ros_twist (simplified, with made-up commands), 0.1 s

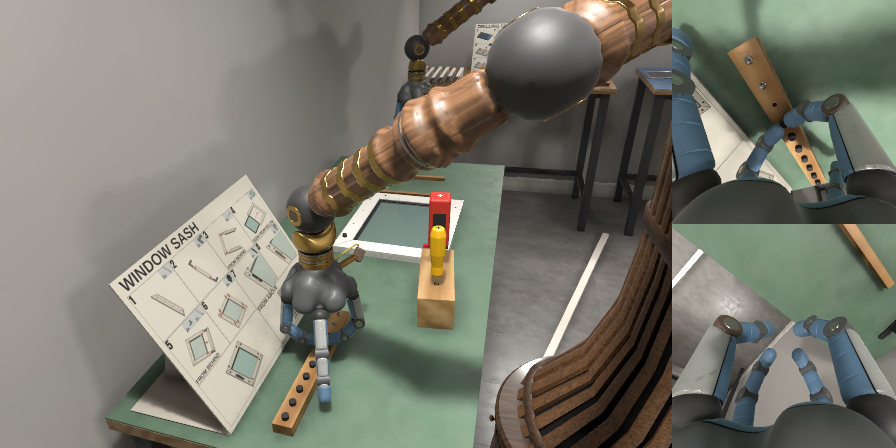R 599 -594 104, 0 0 -100, 98 -20 0, 44, tips 0 -32 179, 32 0 179, 0 31 179, -31 0 179. L 671 446 21, 0 0 -100, -96 -26 0, 8, tips 0 14 162, 138 0 163, 0 -13 161, -138 0 165. Base. Camera 442 1147 653, 23 -86 -46, -97 -23 -6

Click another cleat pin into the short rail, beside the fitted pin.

right_twist: {linear: {x: 0.000, y: 0.000, z: 0.000}, angular: {x: 0.00, y: 0.00, z: 0.00}}
right_gripper: {position: 0.044}
right_thumb: {thumb_x: 0.000, thumb_y: 0.000, thumb_z: 0.000}
right_index: {index_x: 0.000, index_y: 0.000, index_z: 0.000}
right_middle: {middle_x: 0.000, middle_y: 0.000, middle_z: 0.000}
right_ring: {ring_x: 0.000, ring_y: 0.000, ring_z: 0.000}
left_twist: {linear: {x: 0.001, y: -0.007, z: 0.072}, angular: {x: 0.00, y: 0.00, z: 0.00}}
left_gripper: {position: 0.000}
left_thumb: {thumb_x: 0.000, thumb_y: 0.000, thumb_z: 0.000}
left_index: {index_x: -0.018, index_y: 0.000, index_z: 0.012}
left_middle: {middle_x: 0.000, middle_y: 0.000, middle_z: 0.000}
left_ring: {ring_x: 0.027, ring_y: 0.000, ring_z: 0.016}
cmd_vel: {linear: {x: 0.000, y: 0.000}, angular: {z: 0.00}}
